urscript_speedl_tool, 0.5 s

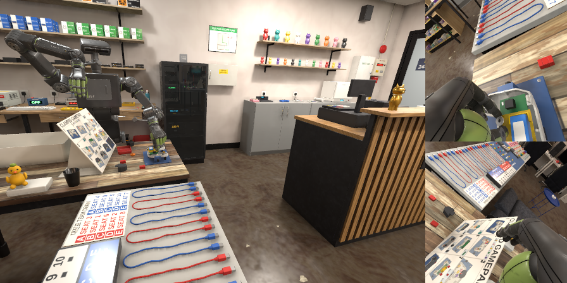R -710 137 1132, 0 100 0, 41 0 -91, 96, tips 15 -12 123, 21 106 124, 4 106 125, -13 107 122, -28 104 102. L -318 439 1119, -1 100 1, -65 -1 76, 4, tips 15 -33 124, 15 -62 126, 7 -43 74, -10 -40 66, -21 -39 59. Base. Camera 1244, 1 32 95, 100 -4 0

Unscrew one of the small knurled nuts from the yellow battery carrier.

speedl(in_tool([0.000, 0.000, 0.000, 0.00, 0.00, 0.00]), a=5) # right
rq_move(0) # right
set_thumb([0.000, 0.000, 0.000]) # right
set_index([0.000, 0.000, 0.000]) # right
set_middle([0.000, 0.000, 0.000]) # right
set_ring([0.000, 0.000, 0.000]) # right
set_little([0.000, 0.000, 0.000]) # right
speedl(in_tool([-0.003, 0.001, -0.001, 0.00, 0.01, -0.23]), a=5) # left
rq_move(225) # left
set_thumb([-0.003, 0.009, -0.001]) # left
set_index([0.001, -0.007, 0.000]) # left
set_middle([0.000, 0.000, 0.000]) # left
set_ring([0.000, 0.000, 0.000]) # left
set_little([0.000, 0.000, 0.000]) # left
set_base([0.000, 0.000, 0.000])
